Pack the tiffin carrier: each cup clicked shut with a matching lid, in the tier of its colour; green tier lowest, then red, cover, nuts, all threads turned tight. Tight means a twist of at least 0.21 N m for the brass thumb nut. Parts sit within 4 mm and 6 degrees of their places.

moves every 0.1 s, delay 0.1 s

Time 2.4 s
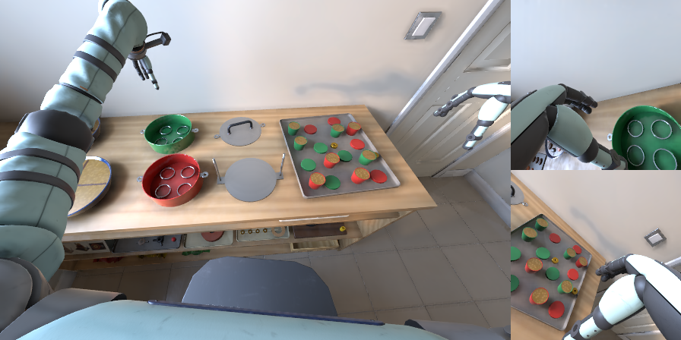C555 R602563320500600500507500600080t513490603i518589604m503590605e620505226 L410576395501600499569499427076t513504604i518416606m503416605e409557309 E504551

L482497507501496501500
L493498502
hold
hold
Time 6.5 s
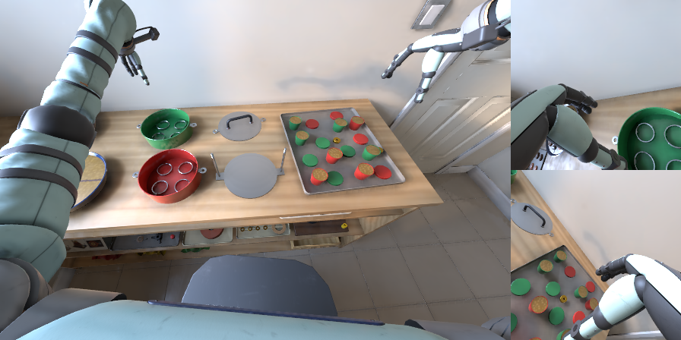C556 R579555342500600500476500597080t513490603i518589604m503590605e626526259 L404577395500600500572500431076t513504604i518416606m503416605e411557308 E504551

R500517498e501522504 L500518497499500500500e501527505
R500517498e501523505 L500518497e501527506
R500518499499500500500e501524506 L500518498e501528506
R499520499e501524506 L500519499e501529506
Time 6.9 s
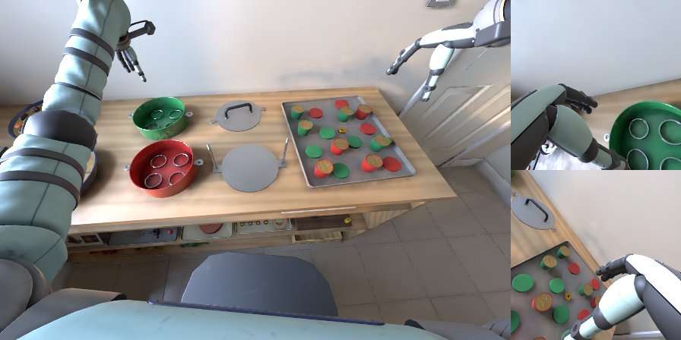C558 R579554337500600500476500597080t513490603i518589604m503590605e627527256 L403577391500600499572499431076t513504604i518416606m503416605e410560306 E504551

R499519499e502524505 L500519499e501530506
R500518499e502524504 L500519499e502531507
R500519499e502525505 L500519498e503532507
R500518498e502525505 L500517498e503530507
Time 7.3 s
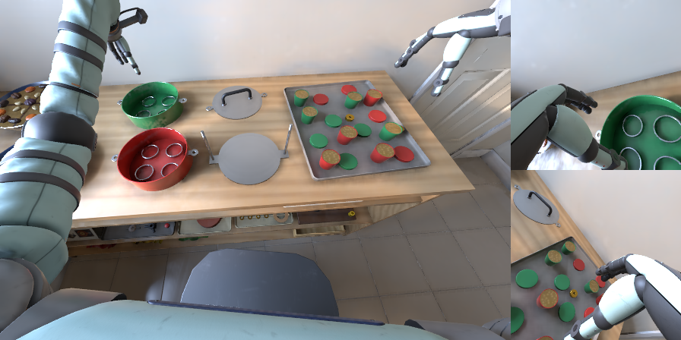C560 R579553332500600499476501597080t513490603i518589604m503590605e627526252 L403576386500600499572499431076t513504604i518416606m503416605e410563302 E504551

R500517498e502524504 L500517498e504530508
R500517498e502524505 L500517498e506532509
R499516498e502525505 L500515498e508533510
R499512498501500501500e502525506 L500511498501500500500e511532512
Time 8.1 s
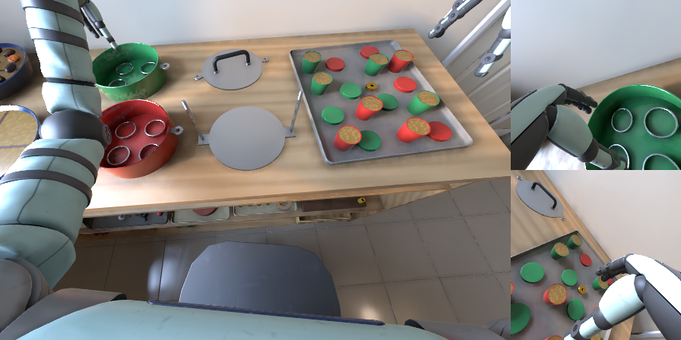C566 R578545320500600500476500597080t513490603i518589604m503590605e628523242 L402567374500600500572500431076t513504604i518416606m503416605e415568298 E504551

R499500498
hold
E500497
E500479
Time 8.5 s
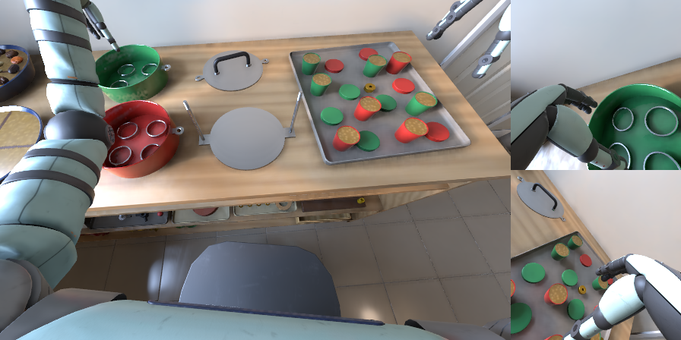C565 R578545321500600500476500597080t513490603i518589604m503590605e628524243 L402567374500600500572500431076t513504604i518416606m503416605e416568299 E504551

R500499499 E500452
E500427
E500420
E499436
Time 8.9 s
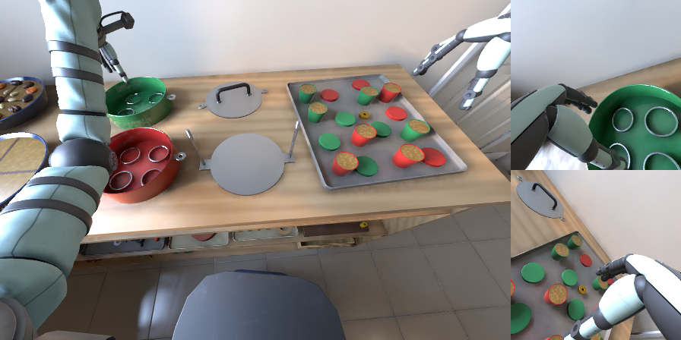C556 R578548318499600500476500597080t513490603i518589604m503590605e628526241 L402570372500600500572500431076t513504604i518416606m503416605e415571296 E504542

hold
hold
hold
hold
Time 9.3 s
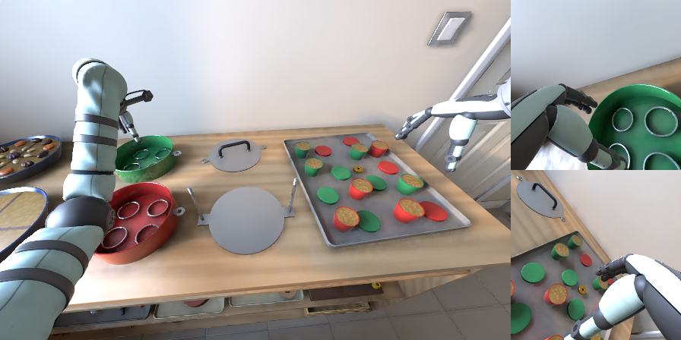C543 R577552316499600500475500597080t513490603i518589604m503590605e628531238 L401575369500600500573500431076t513504604i518416606m503416605e415575293 E504529

hold
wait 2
Le493497499
Le481491495
Le472484492
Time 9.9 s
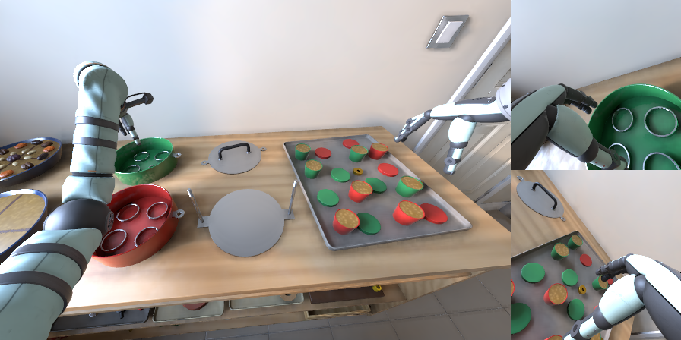C543 R577552316499600500475500597080t513490603i518589604m503590605e628531238 L401575369500600500573500431076t513504604i518416606m503416605e414575293 E504529

Le470479491
Le472476491
Le475472491
Le479470491
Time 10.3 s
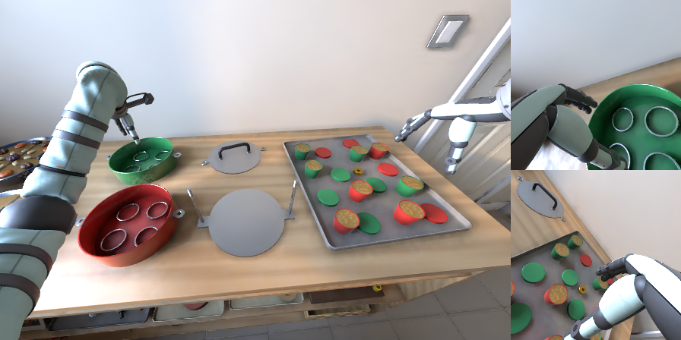C543 R577552316500600500475500597080t513490603i518589604m503590605e628531238 L401575369499600500573500431076t513504604i518416606m503416605e402567289 E504529

Le483469492
Le487469493
Le491469494
Le494469494
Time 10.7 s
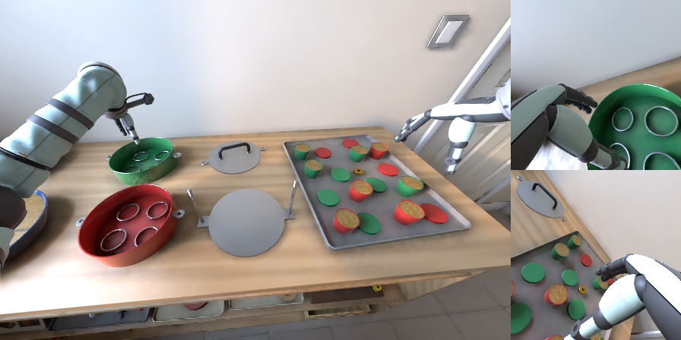C543 R577552316500600500475500597080t513490603i518589604m503590605e628531239 L401575369499600500573500431076t513504604i518416606m503416605e393554285 E504529

Le498470496
Le500473496
Le502482499
hold
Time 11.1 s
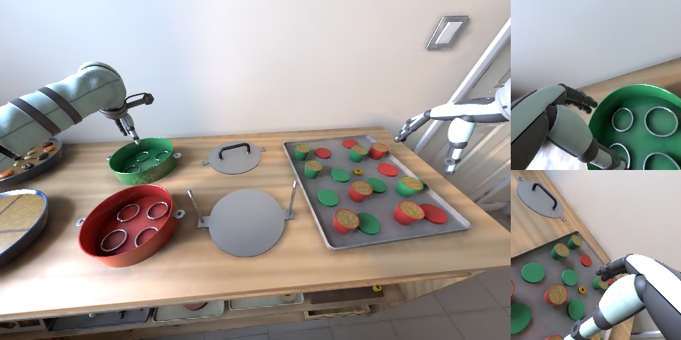C543 R577553316500600500475500597080t513490603i518589604m503590605e628531239 L401575369500600500573500431076t513504604i518416606m503416605e391540283 E504529

hold
L500499499500502500500
L500499498500512500500
L499499498500525500500
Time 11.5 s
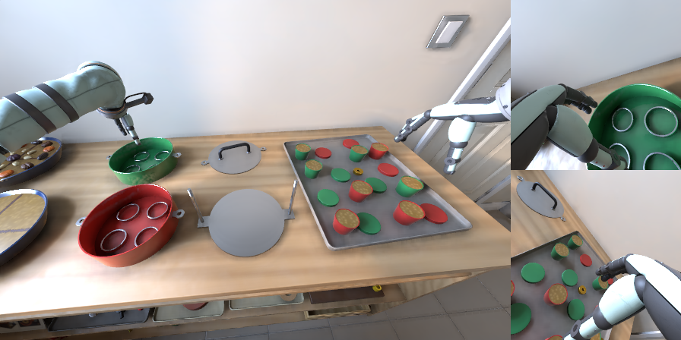C543 R577552316500600500475500597080t513490603i518589604m503590605e628531239 L401575369500600500572500430076t513504604i518416606m503416605e391539282 E504529

L499498498500538499500
L500498499500546499500
L499499499501550500500
L499499499501551500500
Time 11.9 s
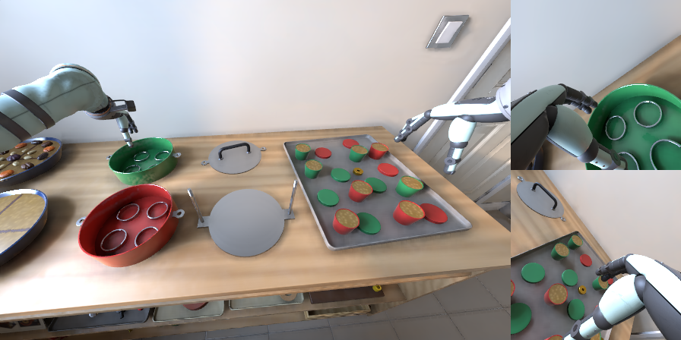C543 R577552316499600500475500597080t513490603i518589604m503590605e628531239 L402575369500600499527499404076t513504604i518416606m503416605e384541276 E504529

L500498499500550499500
L500498499500548499500
L500499499501540500500
L501499499501530500500
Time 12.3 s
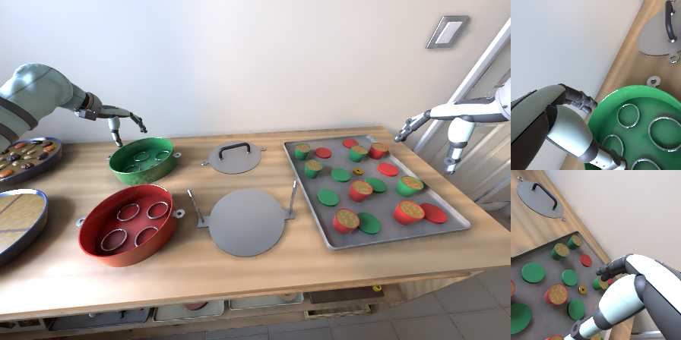C543 R577552316500600500475500597080t513490603i518589604m503590605e628531239 L401575369500600499455499411076t513504604i518416606m503416605e386546278 E504529

L501499498500517500500
L501499498
hold
hold
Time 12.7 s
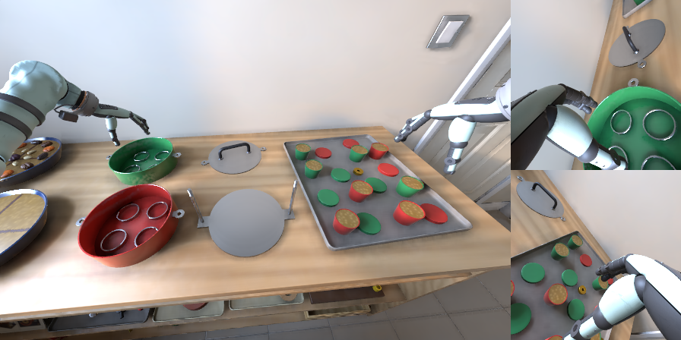C543 R577552316500600500475500597080t513490603i518589604m503590605e628531238 L401575369501600500431500428076t513504604i518416606m503416605e391547283 E504529

L500509499
L500521499
L500533500e499514499
L500540500
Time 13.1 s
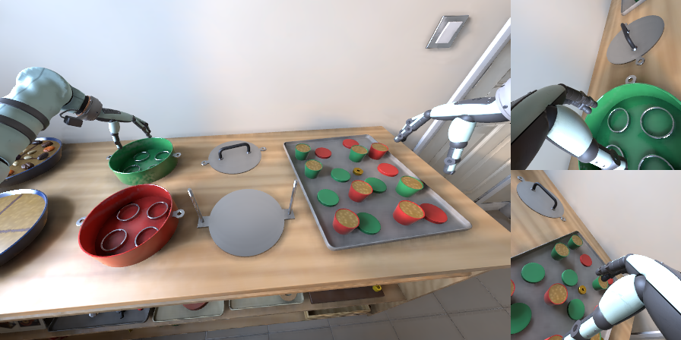C543 R577553316500600500475500597080t513490603i518589604m503590605e628531239 L401580369500600500431500427076t513504604i518416606m503416605e390550283 E504529

L500539499
L500534499
L500524499
L500516499
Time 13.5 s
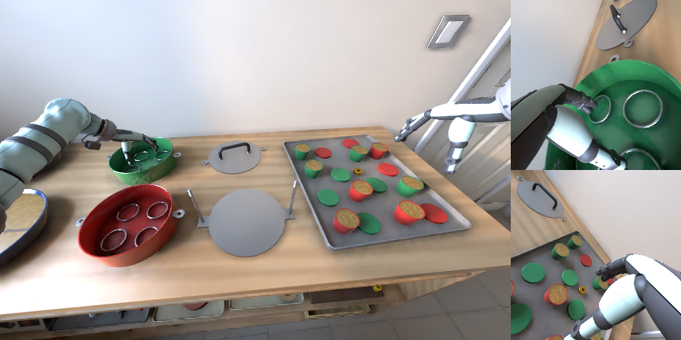C543 R577552316500600500475500597080t513490603i518589604m503590605e628531238 L401597369500600500431500427076t513504604i518416606m503416605e390557282 E504529

L501512498
L501509498
L500506498
hold
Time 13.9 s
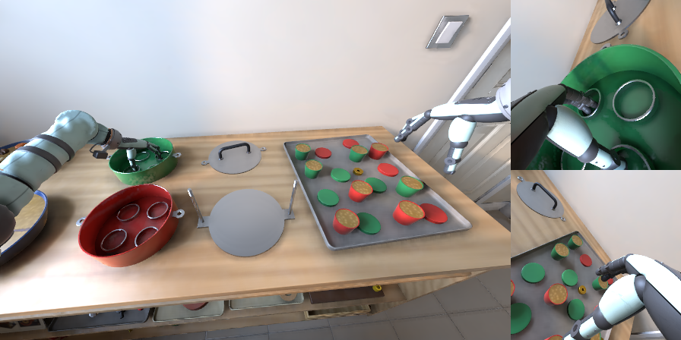C543 R577552316500600500475500597080t513490603i518589604m503590605e628531239 L401602370501600501432501427076t513504604i518416606m503416605e389560282 E504529

Lt500501500
hold
hold
L499502499m501500502
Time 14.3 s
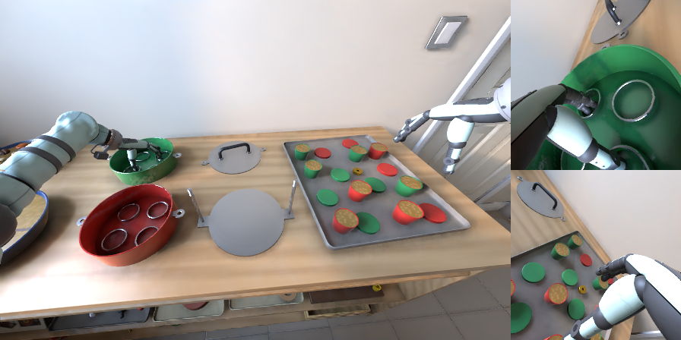C543 R577553316499600500475500597080t513490603i518589604m503590605e628531240 L401602370501600501432501427076t513505604i518416606m503417604e389560282 E504529

L499499499i500501500
hold
hold
hold
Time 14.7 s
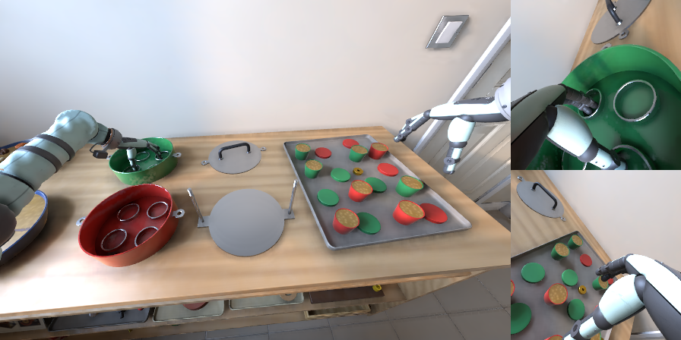C543 R577552316500600500475500597080t513490603i518589604m503590605e628531239 L401602370501600501432501427076t513505604i518417606m504417606e390560282 E504529

L500500497t500495500i500504500m500504500
hold
Lt500495500i500504500
Lt500495500i500504500m500505500
Lt500495500
Lt500495500i500504500m500505500
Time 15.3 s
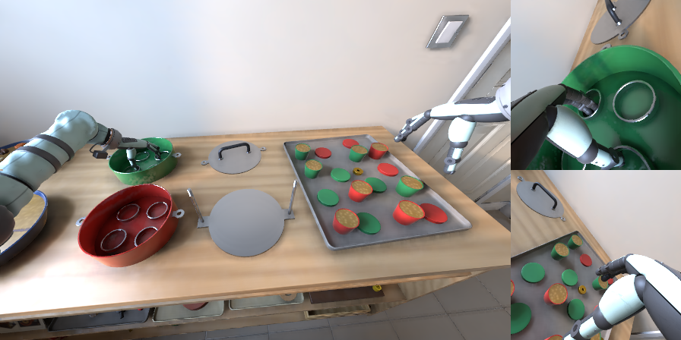C543 R577552316500600500475500597080t513490603i518589604m503590605e628531239 L401602370501600501432501427064t513498604i518424606m504419605e389560281 E504529

Lt500499500i500503500m500505500
Lt500501500i500499500m500505500
Lm500505500
Lm500505500
Li500499500m500505501
Lt500499500m500500501
Lt500489500i500506500m500504500
L499498498t501478499i500513500m500507499
L500486498t502471496i500518499m500511499
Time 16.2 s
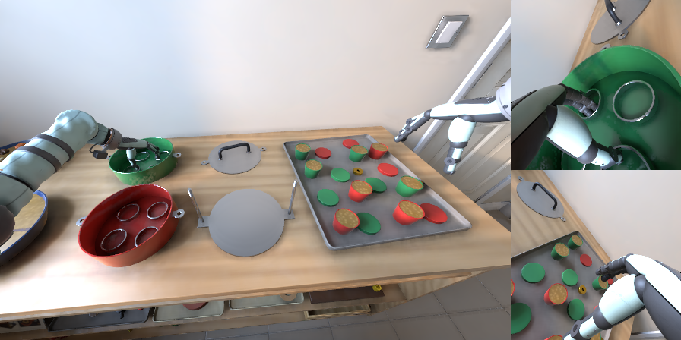C543 R577552316500600500475500597080t513490603i518589604m503590605e628531239 L401602369501600500431501427059t513496605i518425606m504424605e389560282 E504529

L500470498
L501452498t502472496i500519499m500512499
L501441498500499500500
L501438498
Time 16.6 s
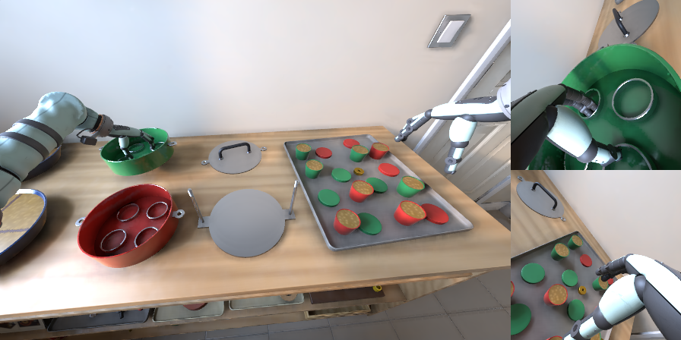C543 R577552316500600500475500597080t513490603i518589604m503590605e628531238 L401588369500600500432500427056t513494605i518425606m504425605e389555281 E504529

L502441497500499500500
L507445495e509473503
L514451491e504476499
L528468482501499500500
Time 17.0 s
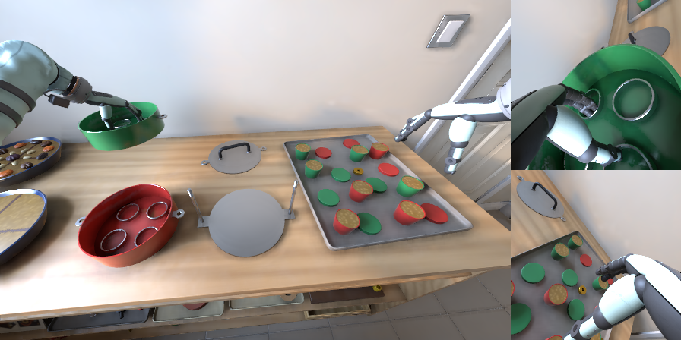C543 R577552316500600499475500597080t513490603i518589604m503590605e628531238 L403564368500600500433500426056t513494605i518426606m504425605e392543283 E504529

L542487474
L547496469500499500500
L548498468
L549499469
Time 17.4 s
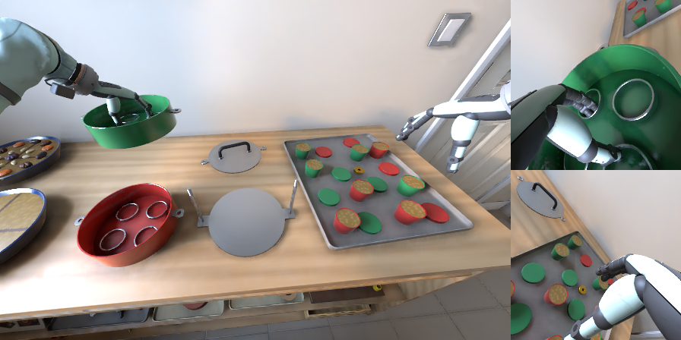C543 R577552315500600500475500597080t513490603i518589604m503590605e628531238 L421558357499600501434500425056t513494605i518426606m504425605e385539276 E504529

L549499470499500499500
L549498470
L549498469
L549498469500499499500
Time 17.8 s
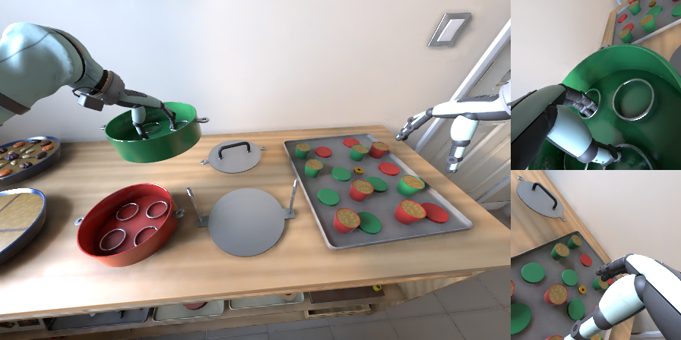C543 R577552316500600499475500597080t513490603i518589604m503590605e628531238 L441559344499600500434500425056t513494605i518426606m504425605e383537272 E504529

L548498470
L548497470
L548497470
L548498470
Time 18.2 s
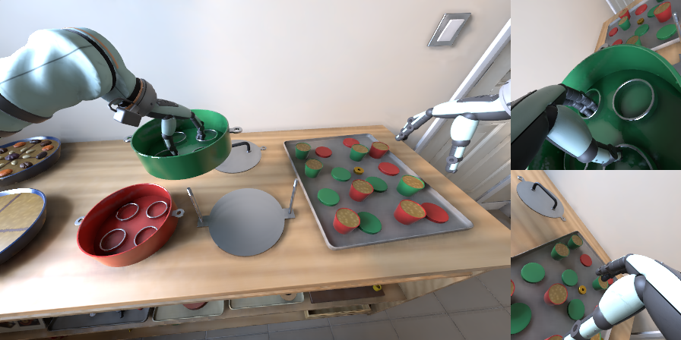C543 R577552316500600500475500597080t513490603i518589604m503590605e628531238 L462559332500600500435500424056t513494605i518426606m504425605e386535276 E504529

L548497470500499499500
L548497470
L546500471
L536514477
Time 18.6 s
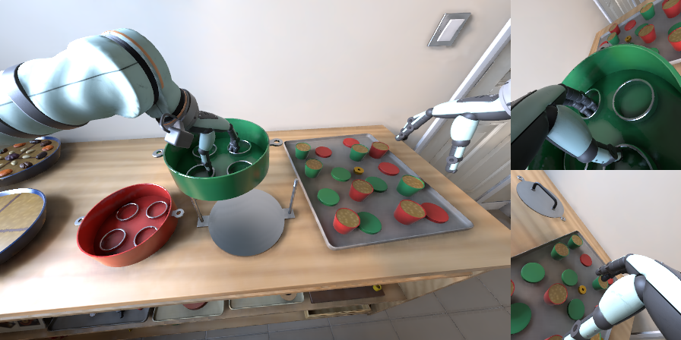C543 R577552316500600500475500597080t513490603i518589604m503590605e628531238 L484559319500600501436500423056t513494605i518426606m504425605e396531284 E504529

L523528484500499500500t500472495
L510532491
L502527497
L499514499
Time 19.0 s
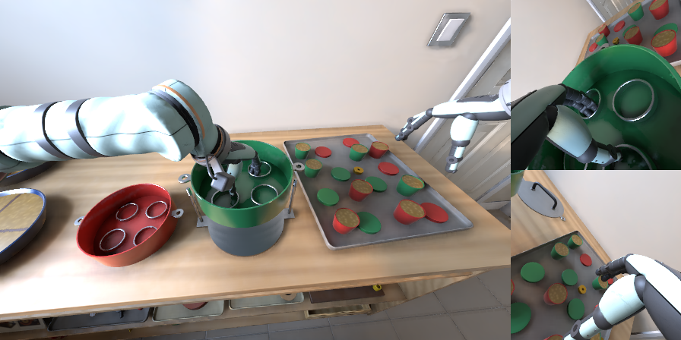C543 R577552316499600500475500597080t513490603i518589604m503590605e628531238 L492571314499600501437500423056t513494605i518426606m504425605e403534290 E504529

L499503498
L499498498
hold
hold
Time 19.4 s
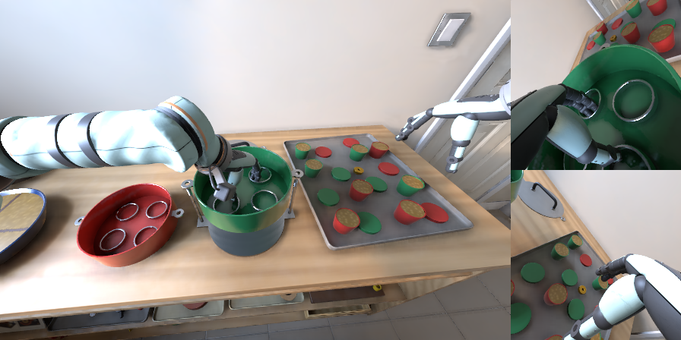C543 R577552316499600500475500597080t513490603i518589604m503590605e628531238 L492574314500600500437500423056t512494605i518426606m504425605e403537291 E504529

hold
hold
L498497499
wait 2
Lt502472495
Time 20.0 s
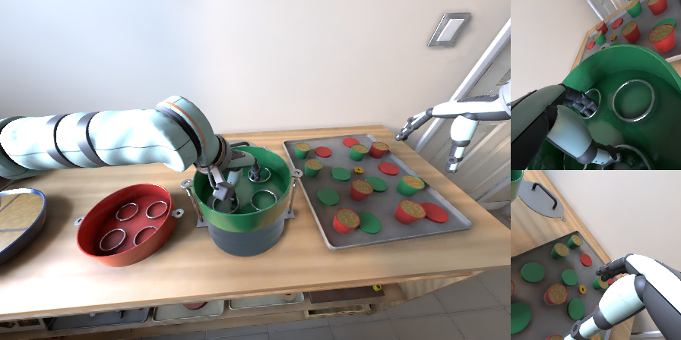C543 R577552316499600500475500597080t513490603i518589604m503590605e628531238 L492574314500600500437500423056t512494605i518426606m504425605e403537291 E504529

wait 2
L500498497501500501500
L500499496
L499499497501500501500
L499500498
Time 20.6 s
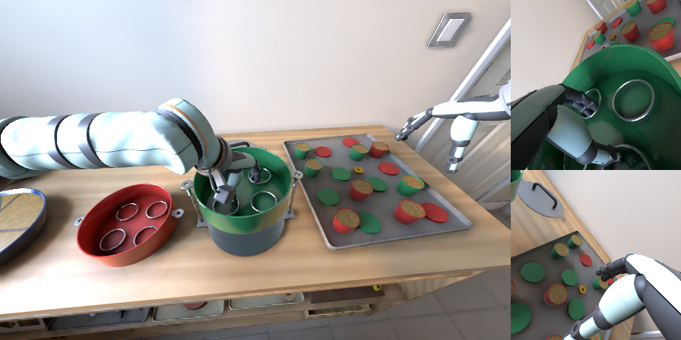C543 R577552316499600500475500597080t513490603i518589604m503590605e628531238 L492575313499600501437500423056t513494604i518426606m504425605e403537291 E504529

L500502498
L500503498
L499503499
L499503499
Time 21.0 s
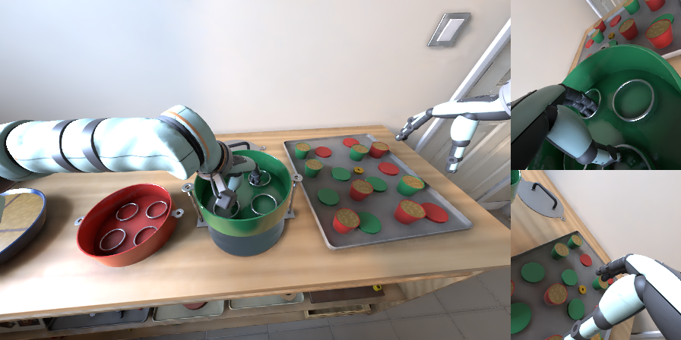C543 R577552316499600500475500597080t513490603i518589604m503590605e628531238 L492577313498600501437500423056t513494604i518426606m504425605e403537291 E504529

L499503499
L499502499
Lt503472496
hold
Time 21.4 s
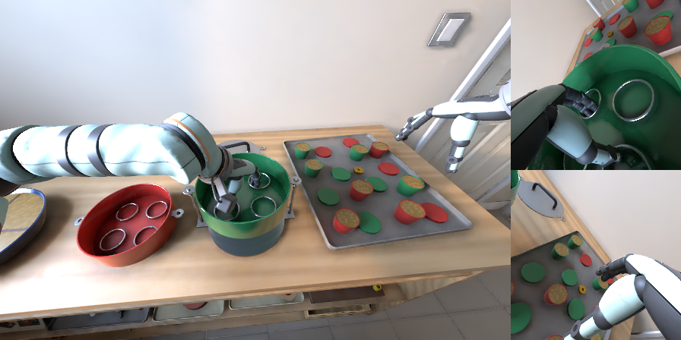C543 R577552316499600500475500597080t513490603i518589604m503590605e628531238 L492579313498600501437500423056t513494604i518426606m504425605e403539291 E504529

hold
L500507498
L500517499
L499523499
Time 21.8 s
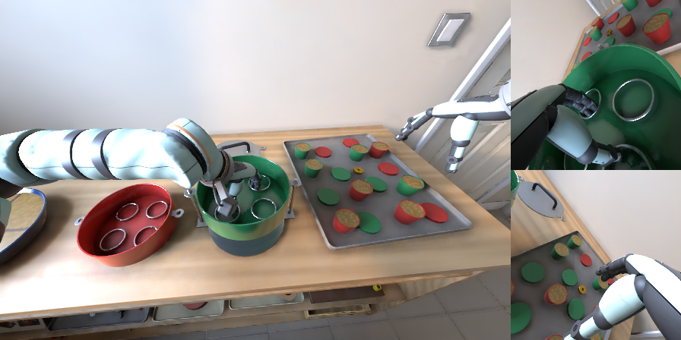C543 R577552316499600500475500597080t513490603i518589604m503590605e628531238 L492582313498600502437500423056t513495605i518426606m504425606e403540291 E504529

L499525498
L500526498
L500524499
L499520499
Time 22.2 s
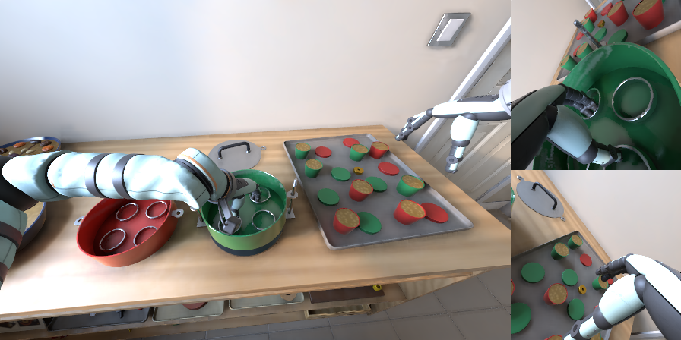C543 R577552316499600500475500597080t513490603i518589604m503590605e628531238 L492594313498600502436500423056t513495605i518426606m504426606e403548292 E504529

L498513499
L499505499
L500500498
hold
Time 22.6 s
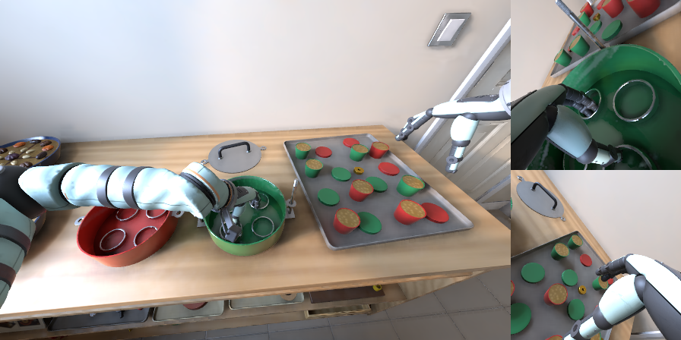C543 R577552316499600500475500597080t513490603i518589604m503590605e628531238 L492600313498600502437500423056t513495605i518426606m504426606e403553292 E504529

hold
R492494502500495499500t500502501i500498501m500497500 L500499499t502478498i499513500m500508499
R482491507500490499500t500505501i500495501m500495500 Lt501492500i500504500m500503500
R470493514501486500500t500504501m500495500 L499498499t500501500i500499500m500499500
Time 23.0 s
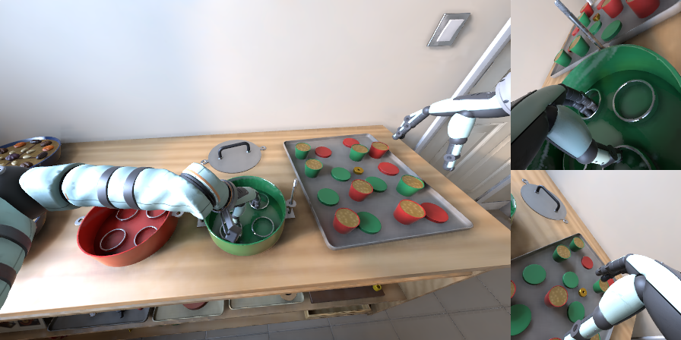C543 R575551317500600499470501596080t513491604i518588605m503588605e627531240 L492600313498600502437500423057t513495605i517426606m504426606e403553292 E504529

R460497519501484500500t500505500i500495500m500495500 Lt500501500m500499500
R456499520500482500500t500507501i500497501m500498500 Lt500501500i500499500m500498500
R454499520500481500500t500520502i500488502m500494501 L499496500t500502500i500498500m500498500
R455498520501482500500t499500500i500499500m500499500 L500485502500499500500t500506500i500494500m500494500
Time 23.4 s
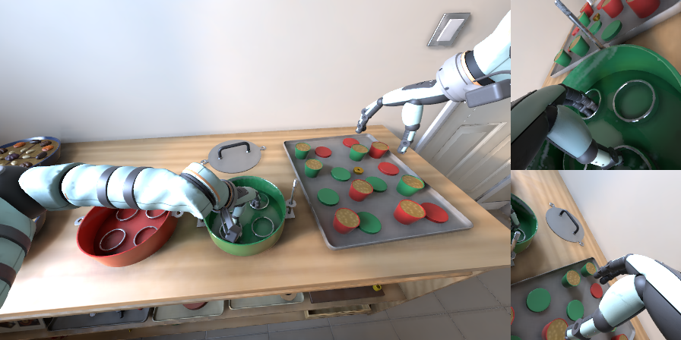C543 R558550325500600499447501585071t513499605i518582606m503583605e621535257 L492600313498600502437500423062t513498605i518424606m504423606e403553292 E504529

R456498519501482500500t500495499i500502499 L502473506500498499500t500510500i500491500m500493500
R458501518501482500500 L507465516500497499500t500506500i500494500
R462505517501483500500 L510461526500497500500t500502500i500499500
R476510511500486501500 L512459531500497500500t500499500i500501500
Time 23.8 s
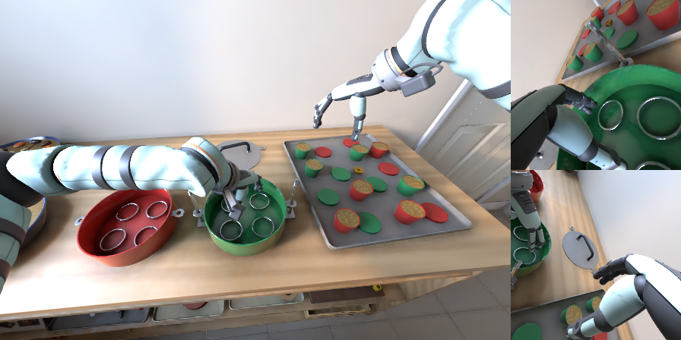C543 R539551334501600500426501567070t513498605i518581606m503582605e608538274 L494588319499600501439500421078t513506604i518415606m504417606e405547293 E504529

R489514504500490501500 L512459532500496499500
R497509500501494500500 L513460531500496499500
R500502499501498500500 L513460531500497500500
L512460531500497500500
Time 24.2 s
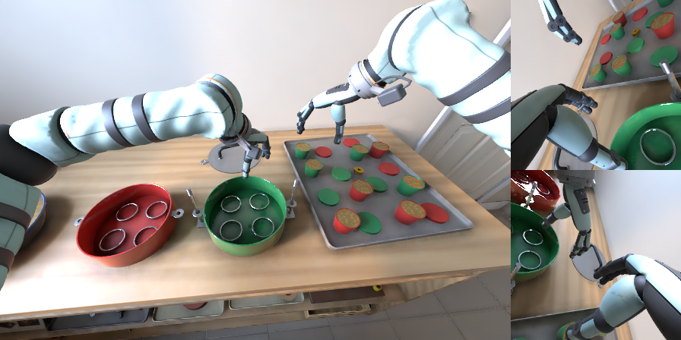C543 R534555336501600500418501557071t513497605i518581606m503582605e602542279 L500571333499600500444500417076t513505604i518416606m504416606e413538296 E504529

L511462531501496499500
L509469525501497499500
L506478517501498500500
R500498498 L503487509
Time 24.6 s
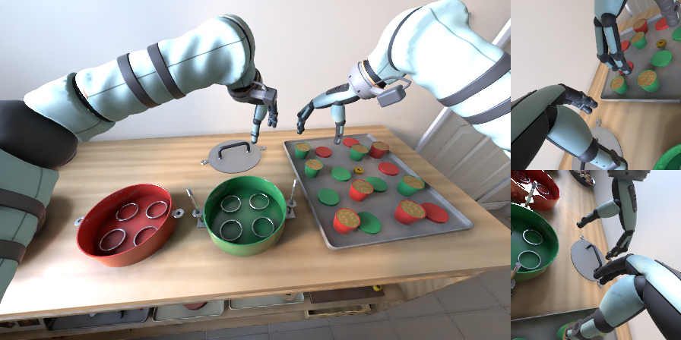C543 R534556336501600500418501557072t513497605i518581606m503582605e602542279 L504556345500600499447499415076t513505604i518416606m504416606e424531298 E504529

hold
hold
hold
hold
